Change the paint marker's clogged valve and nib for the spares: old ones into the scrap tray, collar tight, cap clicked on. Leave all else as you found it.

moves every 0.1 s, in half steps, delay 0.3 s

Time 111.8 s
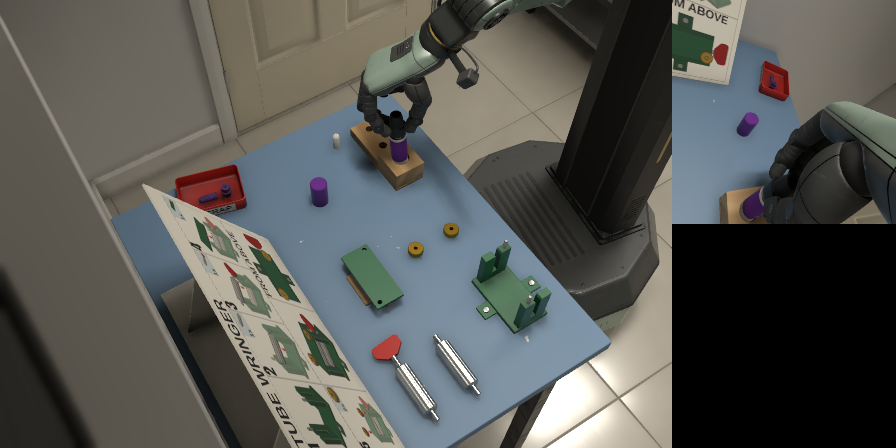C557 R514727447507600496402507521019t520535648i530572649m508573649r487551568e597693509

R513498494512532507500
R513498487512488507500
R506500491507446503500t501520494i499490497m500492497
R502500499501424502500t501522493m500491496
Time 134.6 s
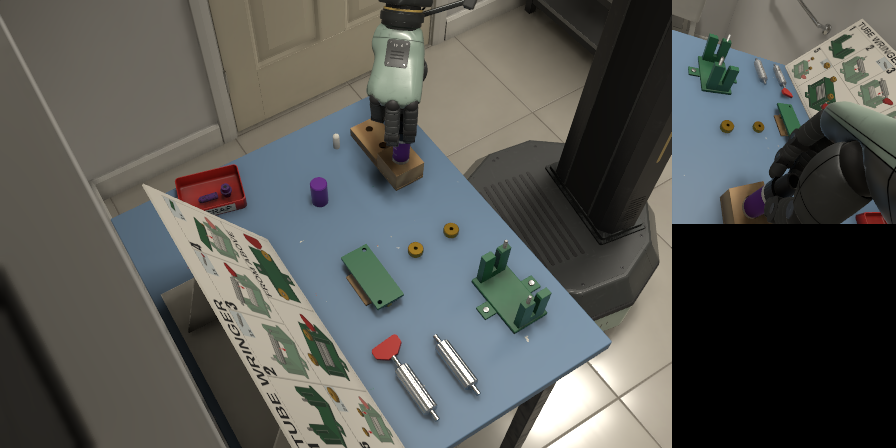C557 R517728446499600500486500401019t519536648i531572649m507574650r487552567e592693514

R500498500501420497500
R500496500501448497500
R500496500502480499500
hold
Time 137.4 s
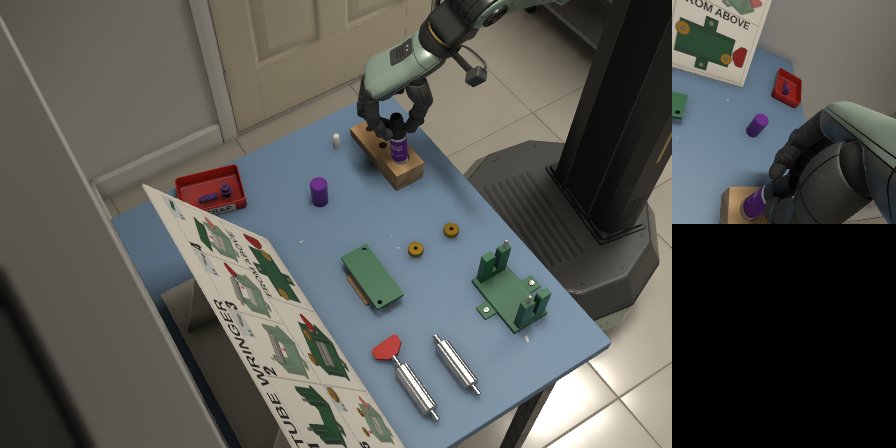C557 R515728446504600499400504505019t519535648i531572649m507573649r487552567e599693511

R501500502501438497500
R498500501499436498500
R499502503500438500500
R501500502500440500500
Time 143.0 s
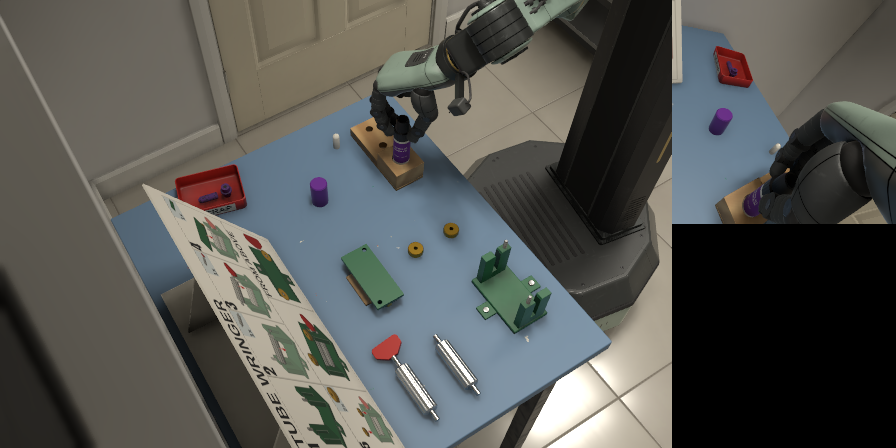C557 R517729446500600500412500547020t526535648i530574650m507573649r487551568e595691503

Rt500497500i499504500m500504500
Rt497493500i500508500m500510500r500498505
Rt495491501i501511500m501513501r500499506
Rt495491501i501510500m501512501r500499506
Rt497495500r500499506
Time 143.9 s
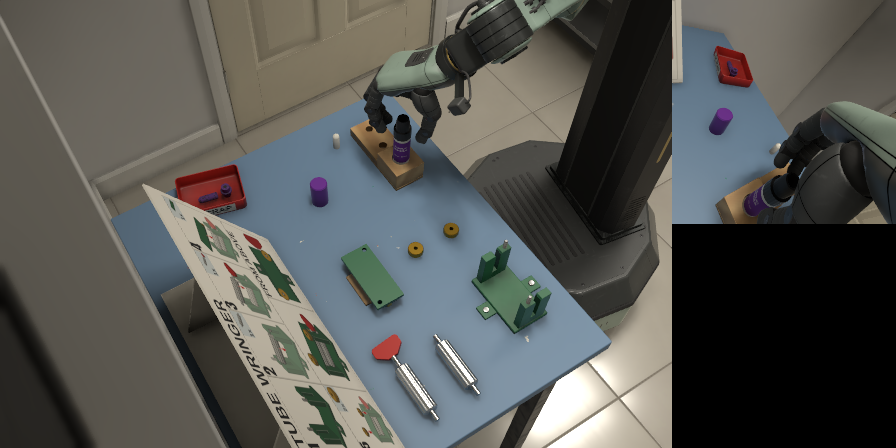C557 R517729446500600500412500547048t521522649i530590650m508590650r487549578e595691503

R500486500500494500500
R500474500500486500500
R500468500500472500500
R500468500500460500500
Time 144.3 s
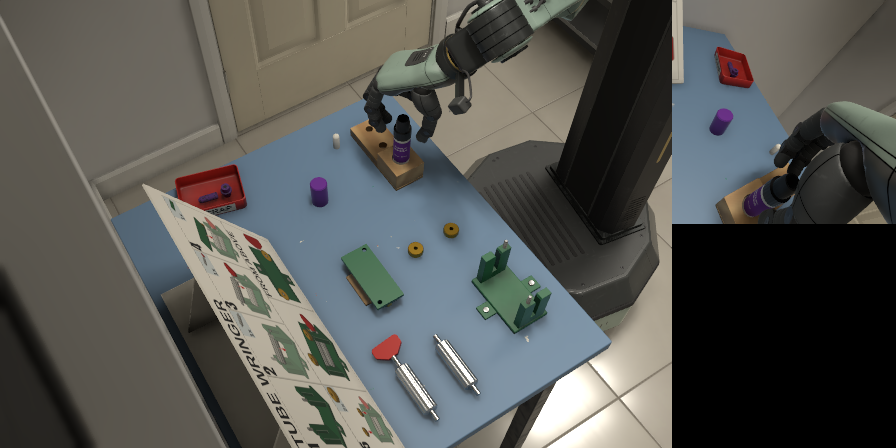C557 R517728446500600500411500545049t520522649i530590650m508590650r487548579e595692503

R501470502500454500500
R501476502500454500500
R500482500500460500500
R500488500500472500500
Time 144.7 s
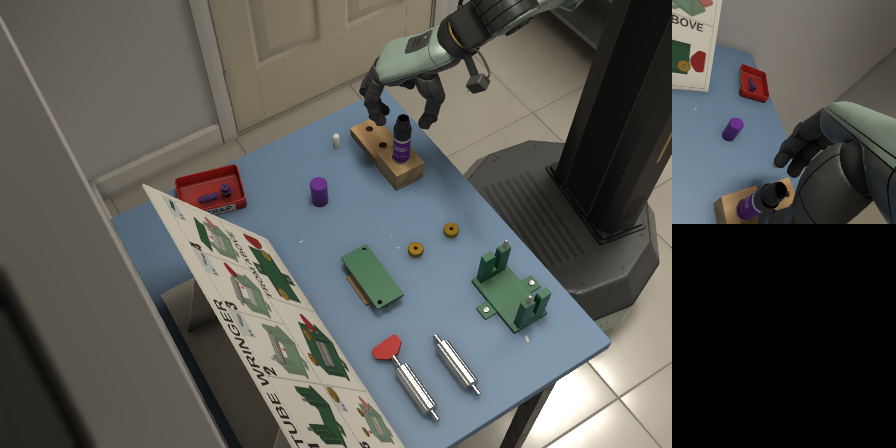C557 R517720446500600500402500518049t520522649i530590650m508590650r487548579e598693508

hold
R500500500498498501500
hold
R500500500500500500500
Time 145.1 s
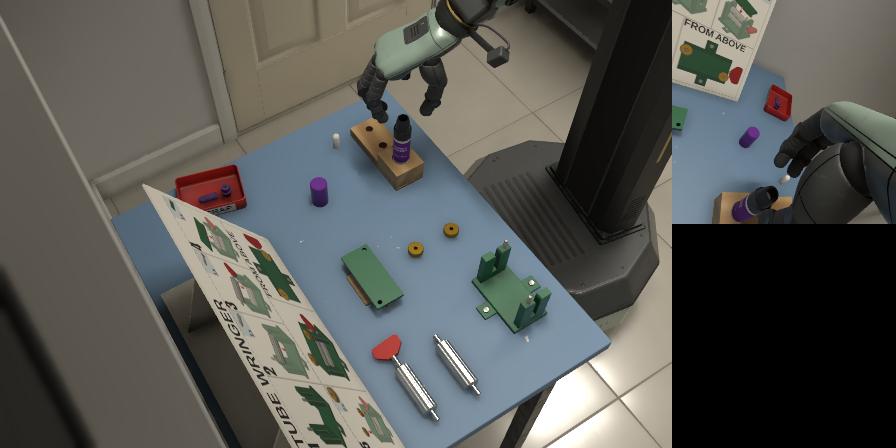C557 R517717446500600500400500496049t520522649i530590650m508590650r487548579e599693510

hold
Ri500501500
Rt499494501i499508502m499491495
Rt499482502i495520502m498474479
Rt500472500i494525500m499465456
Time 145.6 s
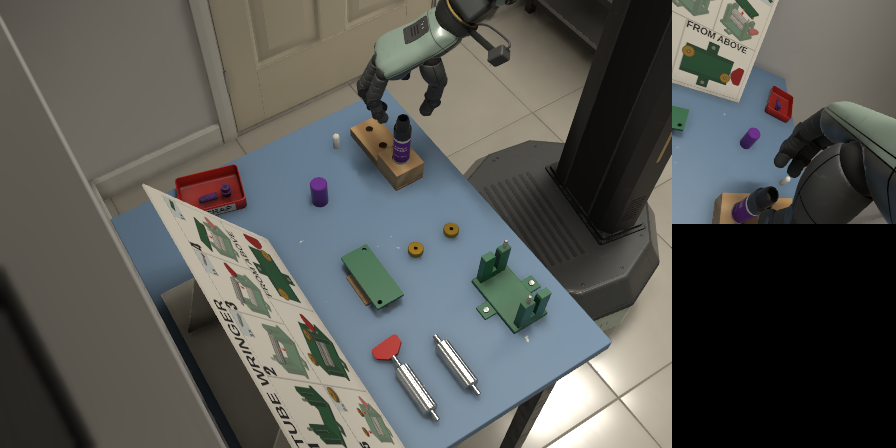C557 R517717446500600500400500496049t520522649i530590650m508590650r487548579e599693511

Rt500473497i493525496m501477456
Ri494515496m501490469
Rm501499485
Rm500499491
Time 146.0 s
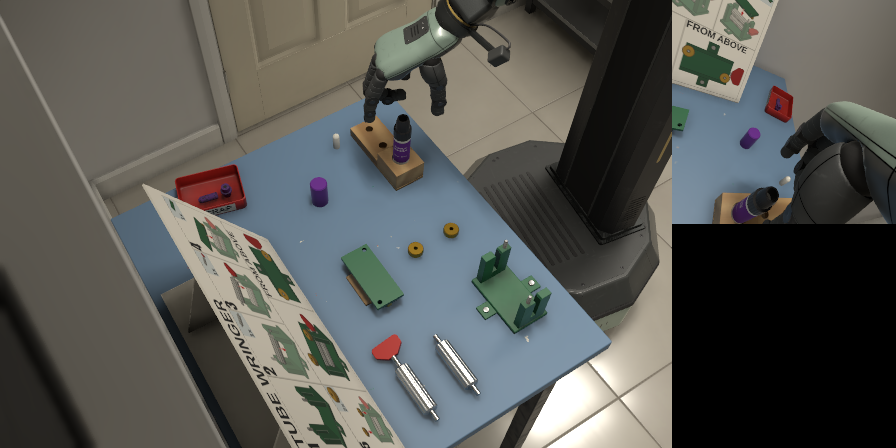C557 R517717446500600500400500496068t519499650i525614652m507556614r487548579e599693511

hold
Rm500500498
hold
hold
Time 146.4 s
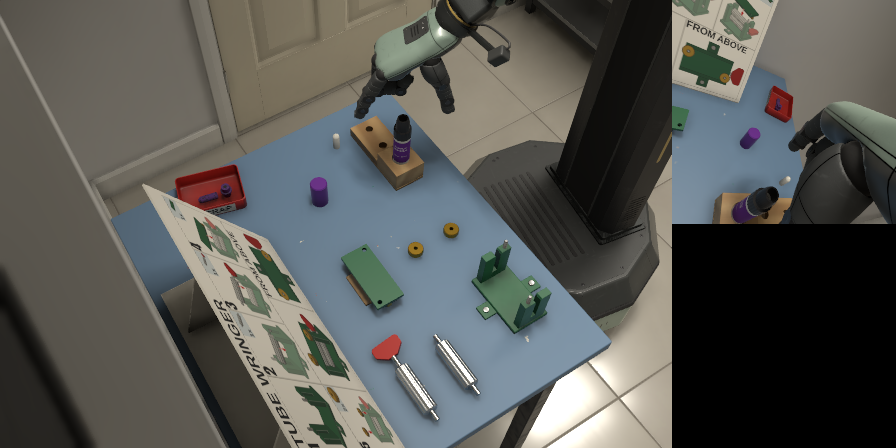C557 R517717446500600500400500496082t519487647i520625648m508552590r487548579e599693511

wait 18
R492494513496506501500t500504501i499495501
R482488524491512501500t500509502i499490502
R476490536486520500500t501512501i500488501
R470498544479528502500t500512500i500488500
R467510551476536504500t500510500i500490500
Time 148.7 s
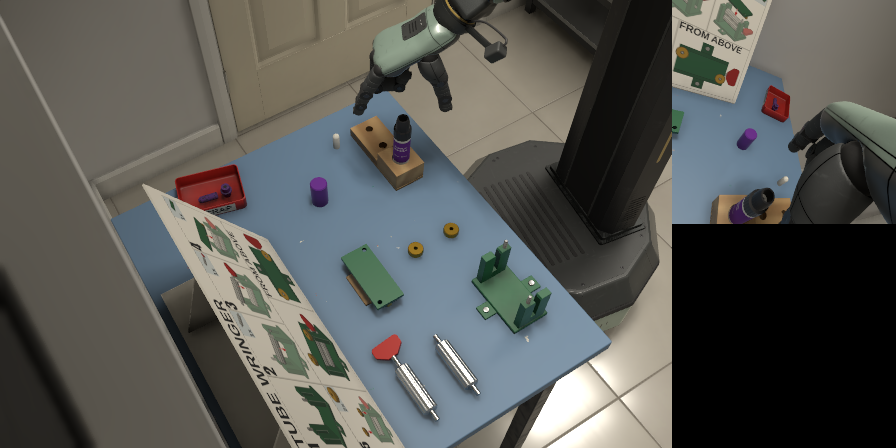C557 R515716447500600498400500500079t519489648i519622649m508553589r487548579e600693511

R470522549473542506500t500510500i500490500
R473534542471544510500t500510500i500490500
R477540537473544513500t500511500i500489500
R481544529474542515500t500511500i500490500
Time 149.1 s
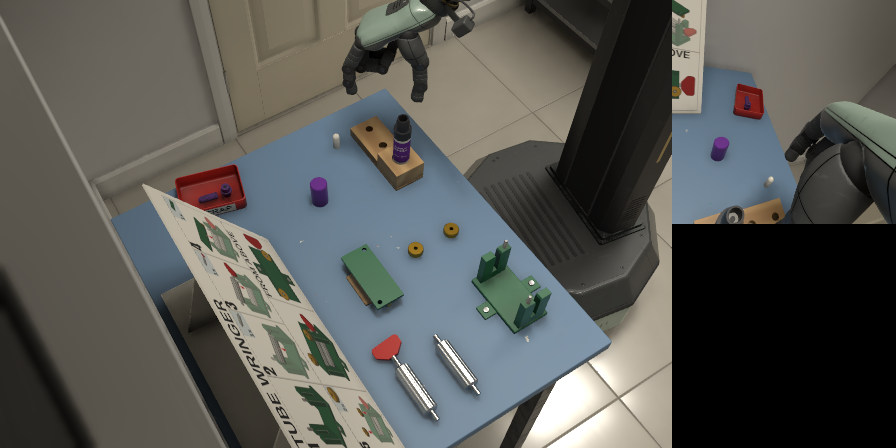C557 R508717457496598481403500523056t519504649i519606650m508553589r487548579e601694515

R482550524475542517500t500510500i500489500
R485554520476542518500t500509500i500489500
R484556516479540519500t500509500i501489500
R484556508483536518500t500510500i500496500
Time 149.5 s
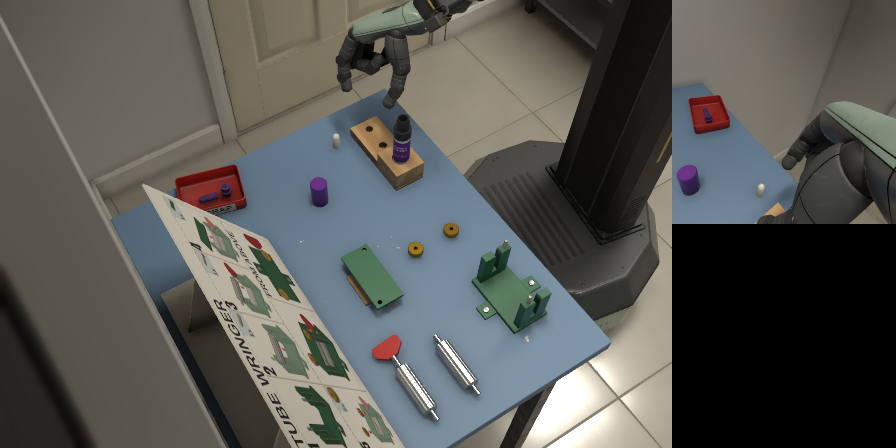C557 R502726464478591465416500554035t520518649i519593650m508553589r487548579e608695521

R484552501487530516500t500499500
R485542496491520511500t501506498i501491498m500500499r500500499
R487532492497510507500t500501500i500499500m500500501r500500501
R491518494t500501500m500500501r500500501
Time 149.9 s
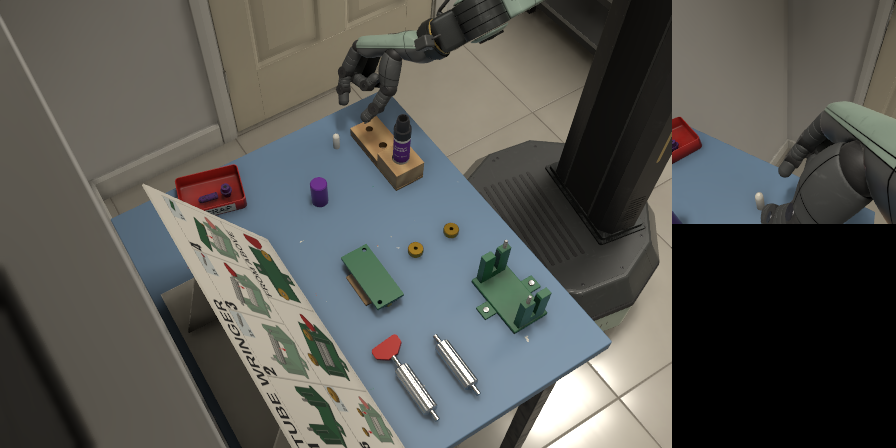C557 R498738466456581461434500575019t519529649i520583650m508553589r487548579e611695524

R496504498500500500500t501513497i502489497m500500498r500500499
Rt499500500i500500501m500500499r500501500
Rt500502500i500499500r500500499
R500500500t499495502i499505502m500500502r500500501
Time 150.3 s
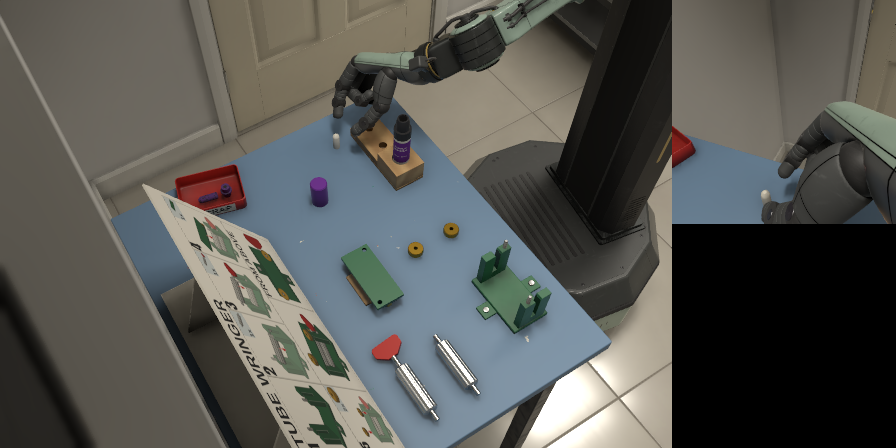C557 R495744465450578462440500580017t520531648i520581650m508552590r487548580e609695522

R493510497t500501501i499500500m500500501
R487520492t501506499i501493499m500500499r500500499
R484526491t500501500i500499500m500501500r500499500
R483526489t500499500m500500501r500500501
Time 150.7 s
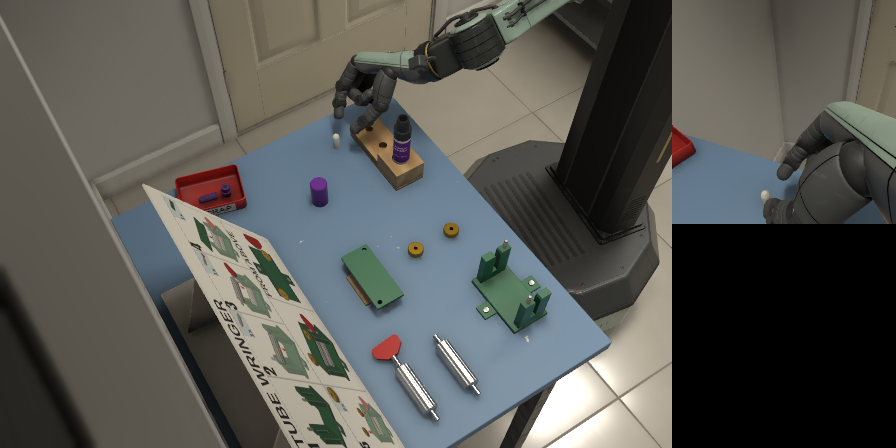C557 R495744465450578462440500580013t519533648i521578650m508552589r487548579e609695521

R486520490t499498501m500500501r500500501
R491516494
R495510496
R499502498
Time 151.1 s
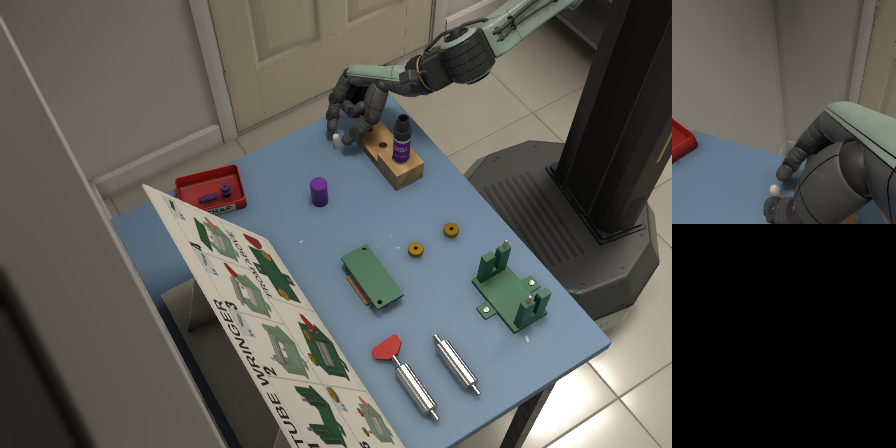C557 R491750462450578462440500580011t520535649i521577650m508553590r487548580e604694518

hold
hold
Rt500503500i500499500
Rt500506500i500495500
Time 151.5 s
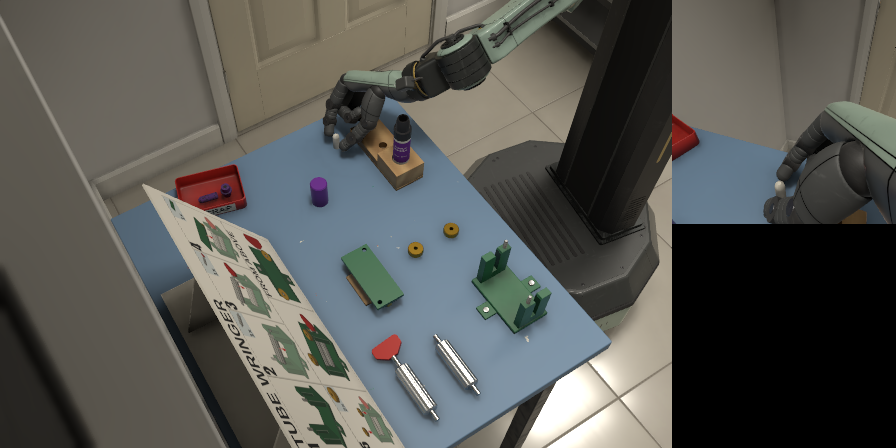C557 R490751462450578462440500580011t519535649i521577650m508553590r487548580e604694517

Rt500506500
Rt500506500i500495500
Rt500505500i501495500
Rt500505500i501495500
Rt500502499i500497499
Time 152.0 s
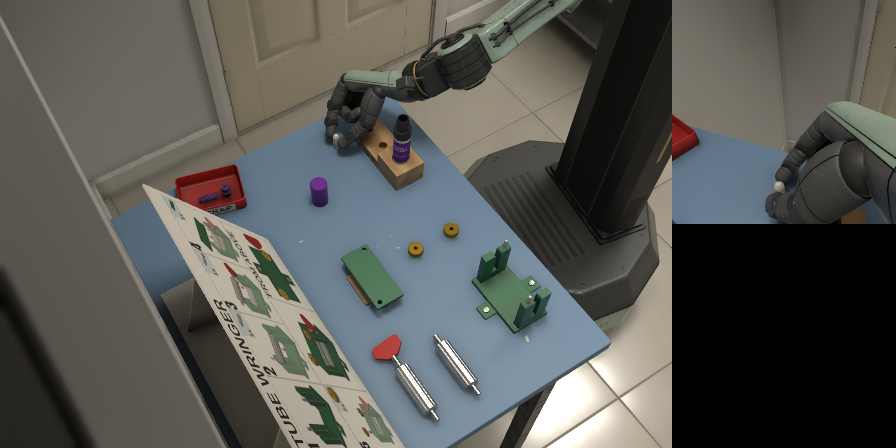C557 R490751462450578462440500580003t519541649i521573650m508553590r487548580e604694517

Rt501506498i501494498m500500498r500500498
Rt501510496i501491496m500499496r500500496
Ri502490497
Rt501511497i502490497m500500496r500500496
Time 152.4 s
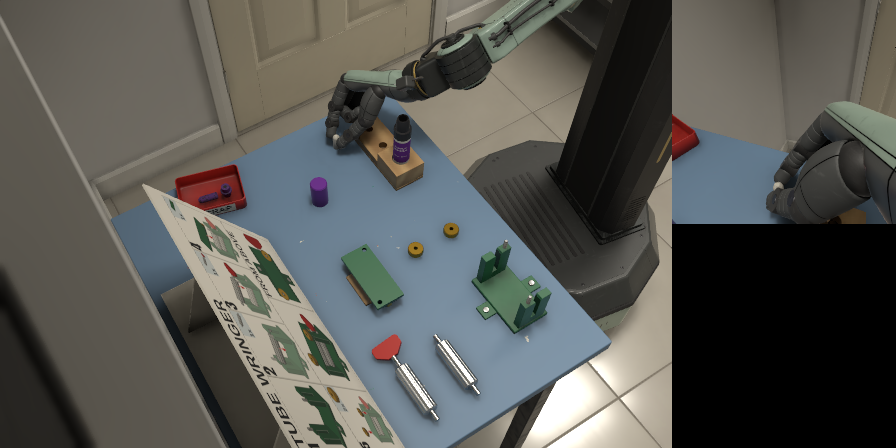C557 R490751462450578462440500580000t519543649i521570651m508553590r487548580e604694517

Rm500500496r500500497
Rt502510497m500500496r500500497
Rm500500496r500501497
hold
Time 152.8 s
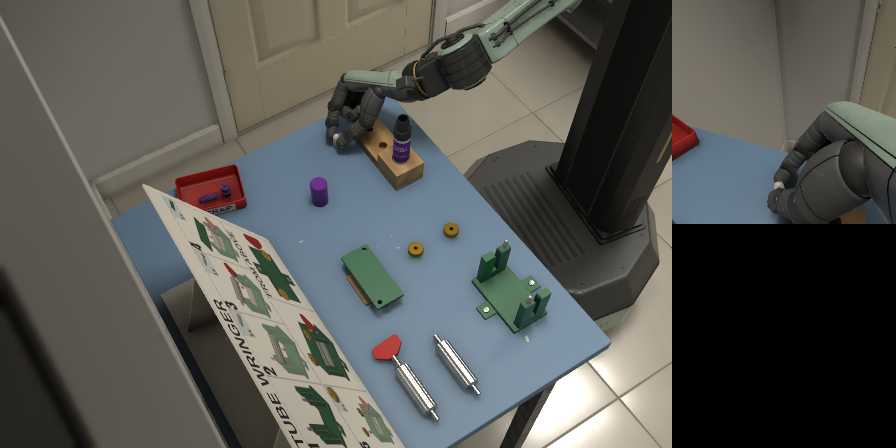C557 R490751462450578462440500580000t519544648i522570650m508552585r487548575e604694517

R500498500m500500496r500501497
R500484500
R502466499m500501497r500501497
R507446496
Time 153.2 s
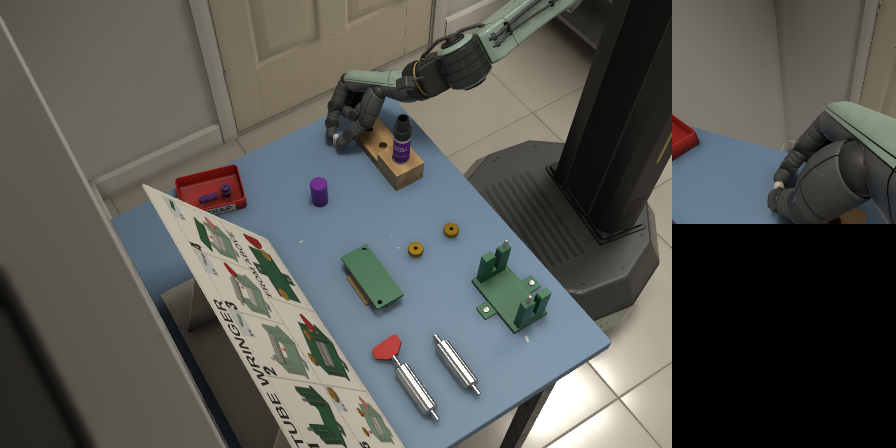C557 R490751462450578462440500580000t519545648i522570650m508552579r487549571e604694517

R514430493500502500500
R526418485m500501499r500501499
R536412478499502498500
R545414474499504498500
